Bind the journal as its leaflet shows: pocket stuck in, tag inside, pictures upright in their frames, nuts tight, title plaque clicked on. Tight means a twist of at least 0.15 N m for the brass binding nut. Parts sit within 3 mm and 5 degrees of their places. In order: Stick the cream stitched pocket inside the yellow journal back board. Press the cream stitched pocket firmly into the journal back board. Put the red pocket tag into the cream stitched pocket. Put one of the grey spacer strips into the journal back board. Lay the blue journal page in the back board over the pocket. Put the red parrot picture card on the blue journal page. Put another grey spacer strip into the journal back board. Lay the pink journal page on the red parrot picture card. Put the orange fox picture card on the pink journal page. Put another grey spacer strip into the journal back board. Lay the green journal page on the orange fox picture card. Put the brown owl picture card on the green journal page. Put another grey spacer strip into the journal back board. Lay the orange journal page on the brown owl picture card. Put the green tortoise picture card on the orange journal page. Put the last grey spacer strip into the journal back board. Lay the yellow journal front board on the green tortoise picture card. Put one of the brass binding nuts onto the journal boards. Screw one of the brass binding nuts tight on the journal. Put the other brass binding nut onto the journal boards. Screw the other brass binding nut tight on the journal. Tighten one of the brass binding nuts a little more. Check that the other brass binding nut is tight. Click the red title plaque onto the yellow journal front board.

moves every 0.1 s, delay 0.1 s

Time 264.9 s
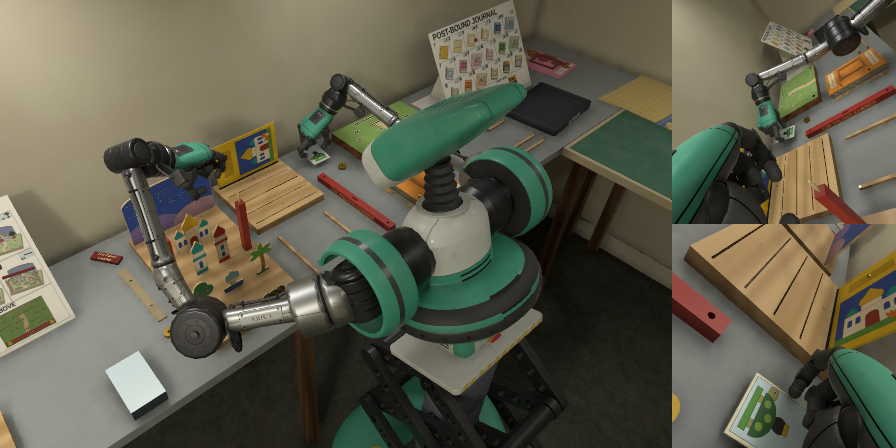C543 R482742589492599509422500437033t515514611i515580612m507545564r490543557l478542552e560708545 L433681474515597521443526422017t517476607i517431608m506457574r490459566l479461560e437704401

R503498499
R506496498
R515491495
R525485490499500499500
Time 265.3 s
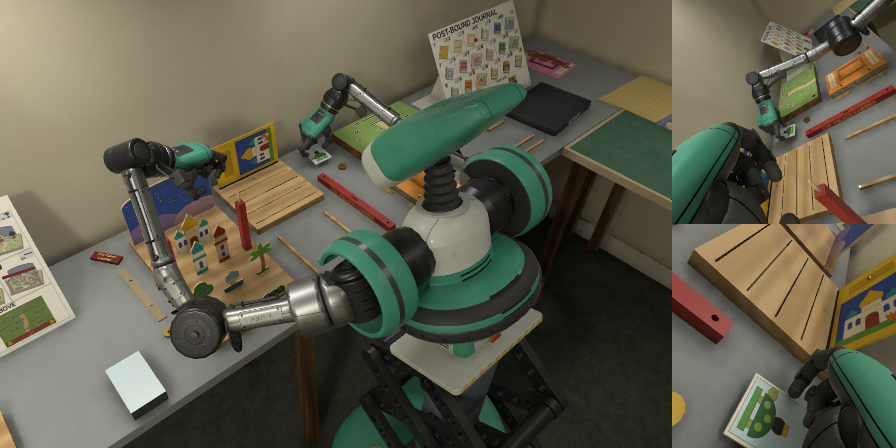C543 R484741588493599509422500437033t515514611i515580612m507545564r490543557l478542551e561709545 L433681474515597521443526422017t517476607i517431608m506457574r490459566l479461560e437704401

R537479486498500498500
R544475482
R549476480497499498500e543515506
R552480480497499498500e548509506
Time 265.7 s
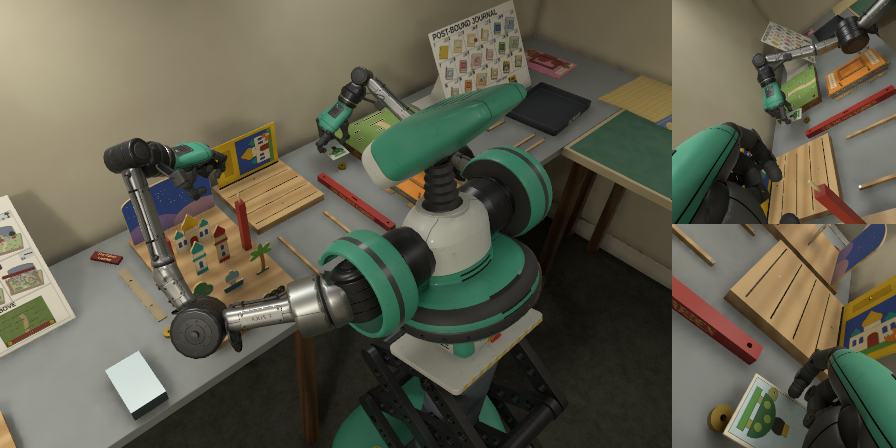C543 R496734583494599508422500437033t515514611i515579612m507545564r490543557l478542551e574717548 L433681474516596521443526422017t517476607i517431608m506457574r490459566l479461560e437704401

R554487480497499498500e557502505
R555492478497499498500e561499502
R557497476496499498500e559501496
R557501477496499498500e556503490
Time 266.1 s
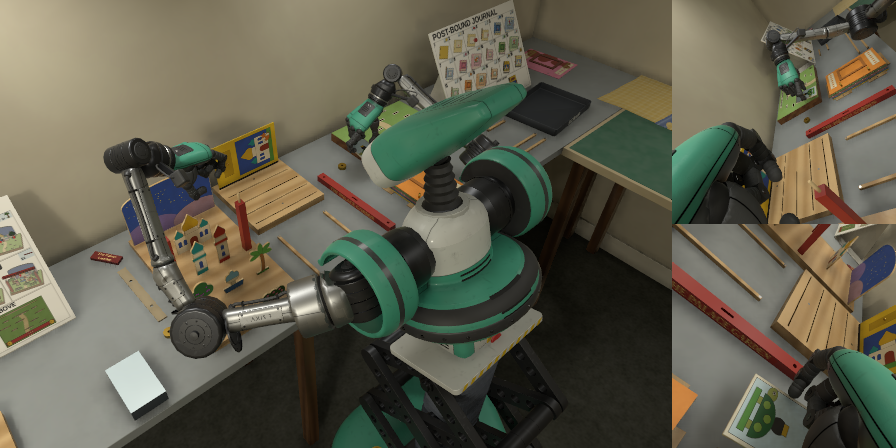C543 R520728573496600506423500436033t515514611i515579612m507545564r490543557l478542551e596719550 L433681474516596521443526422017t517476607i517431608m506457574r490459566l479461560e437704401

R556504478496499498500
R555508478
R553511479497500498500
R550513480497500498500
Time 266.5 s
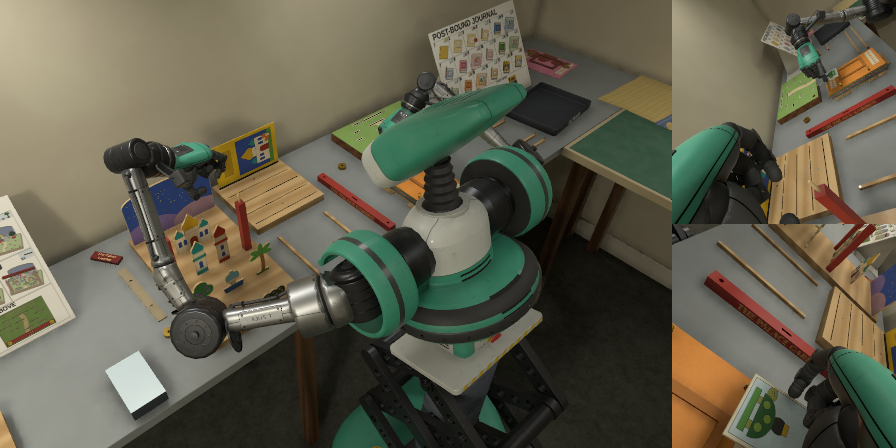C543 R543730564498600503423500436033t515514611i515580612m507545564r490543557l478542551e620719544 L433681474516596521443526422017t517476607i517431608m506457574r490459566l479461560e437704401

R543513483497499498500
R536511485497499498500
R525508490
R515505495
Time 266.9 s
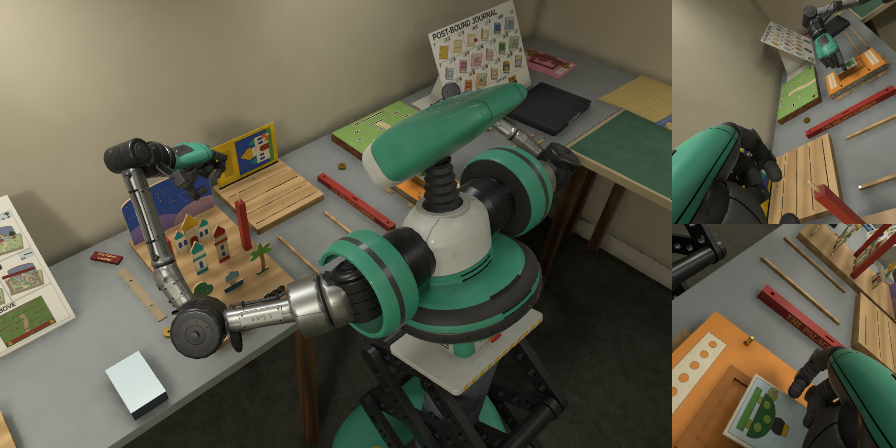C543 R559735557500600499424500435033t515514611i515580612m507545564r490543557l478542551e639715534 L433681474516596521443526422017t517476607i517431608m506457574r490459566l479461560e437704401

R506502499
R502500499 L500500500
hold
hold
hold
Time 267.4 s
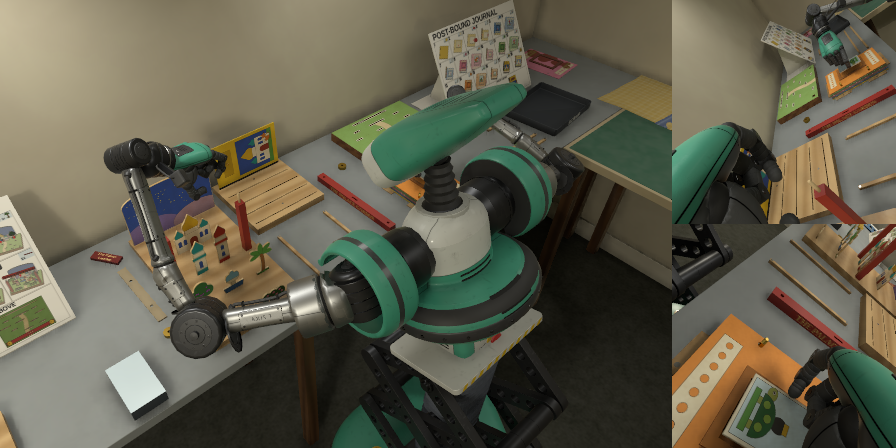C543 R561736556500600499424499435033t515514611i515580612m507545564r490543557l478542551e641717531 L433681474515597521443526422017t517476607i517431608m506457574r490459566l479461560e437704401

R500501501
R499503501
R498505500
R498506500
R499506500
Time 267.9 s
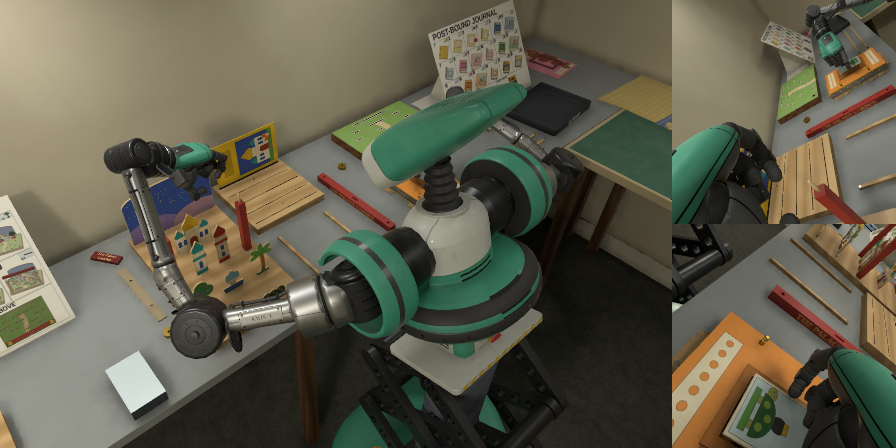C543 R561737556500600499424500435034t515514611i515580612m507545564r490543557l478542551e641717531 L433681474515597521443526422017t517476607i517431608m506457574r490459566l479461560e437704401

R500505500
R500503500
R500502500
hold
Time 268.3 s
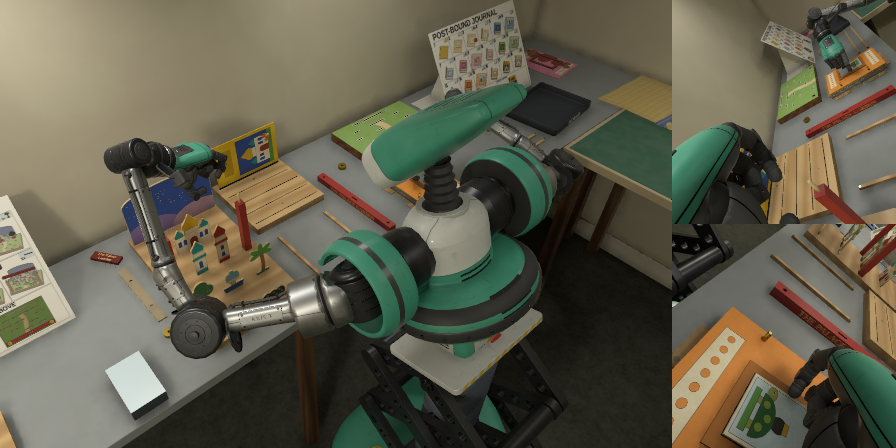C543 R561739556500600499424499435034t515514611i515580612m507545564r490543557l478542551e641718531 L433681474515597521443526422017t517476607i517431608m506457574r490459566l479461560e437704401

hold
hold
R500498500t500504499i501496499m500500499
Rt499500500i500499500m500500501
R500497500t500499502i500501502m500500501
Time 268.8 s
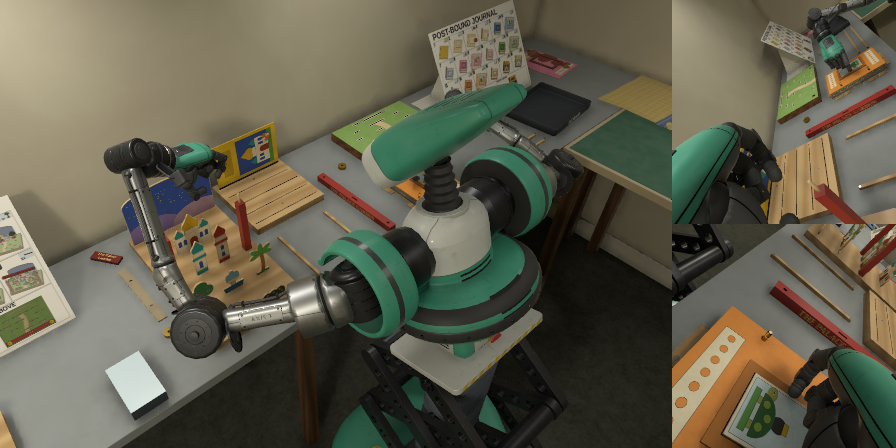C543 R561739556500600499424499435034t515514611i516580612m507545564r490543557l478542551e641718531 L433681474515597521443526422017t517476607i517431608m506457574r490459566l479461560e437704401

R500496500t500498503i500502503m500500501
R501491500t501497505i500504505r500500501l500500501
R501486500t500497503m500499505r500500503l501498503
R500478499i500502502m500500506r500498506l501497504
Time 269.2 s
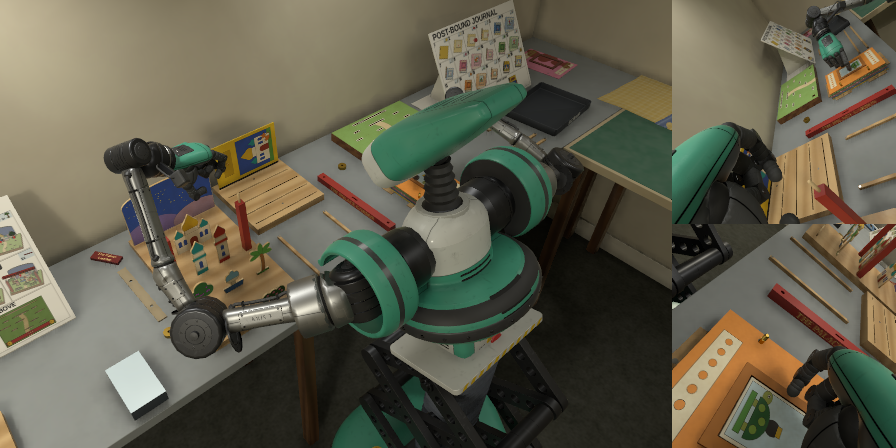C543 R561737557500600499424499435038t515511616i515583616m507545565r490543557l478542552e641717531 L433681474515597521443526422017t517476607i517431608m506457574r490459566l479461560e437704401

R500474500t500499500m499500506r500499504l500499504
R500476500m499499505r500498506l500500503
R500482500r500498503l500500503
R500490500r500499503
